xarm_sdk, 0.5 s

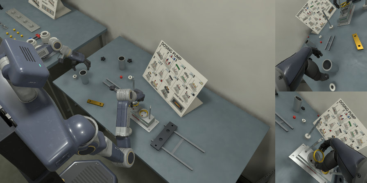R 504 -83 984, 0 0 -100, 98 17 0, 44, tips 15 16 124, 24 75 125, 7 75 125, -10 42 56, -22 41 51. L 460 357 997, 0 0 -100, -77 64 0, 70, tips 15 -4 125, 24 -89 126, 6 -89 126, -10 -40 66, -22 -39 59. Base. Camera -69 -629 2123, 45 41 -79, 67 -74 0
right.set_servo_cartesian([503.9, -83.1, 983.5, -179.8, 0.1, 99.9])
right.set_gripper_position(390)
right.move_thumb(15.5, 15.9, 124.3)
right.move_index(23.7, 75.2, 125.4)
right.move_middle(6.7, 74.6, 125.2)
right.move_ring(-10.4, 42.0, 56.1)
right.move_little(-21.8, 41.2, 50.9)
left.set_servo_cartesian([460.1, 356.9, 996.6, -179.9, -0.2, -129.7])
left.set_gripper_position(618)
left.move_thumb(15.0, -4.2, 124.9)
left.move_index(23.7, -88.8, 125.5)
left.move_middle(6.3, -89.3, 125.5)
left.move_ring(-9.9, -40.3, 65.9)
left.move_little(-21.6, -39.4, 59.3)
base.move(0.0, 0.0, 0.0)

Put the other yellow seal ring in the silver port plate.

right.set_servo_cartesian([503.8, -83.3, 959.4, -179.9, 0.1, 100.0])
right.set_gripper_position(259)
right.move_thumb(16.0, 25.6, 122.6)
right.move_index(23.7, 70.4, 125.3)
right.move_middle(6.6, 69.9, 124.2)
right.move_ring(-10.6, 42.2, 56.0)
right.move_little(-21.1, 40.4, 51.3)
left.set_servo_cartesian([460.3, 356.8, 996.7, -180.0, -0.2, -129.7])
left.set_gripper_position(620)
left.move_thumb(15.1, -4.1, 124.9)
left.move_index(23.6, -88.8, 125.5)
left.move_middle(6.3, -89.5, 125.5)
left.move_ring(-10.0, -40.2, 65.5)
left.move_little(-20.9, -38.9, 59.4)
base.move(0.2, 0.2, 0.0)
